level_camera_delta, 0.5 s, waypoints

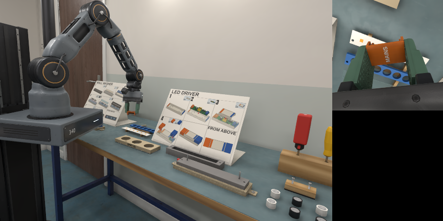R -172 208 1039, -3 98 -21, -99 0 11, 43. Base. Camera 351, 1 19 98, 100 -5 0

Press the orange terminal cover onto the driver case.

R500500500500500500490 B500500678
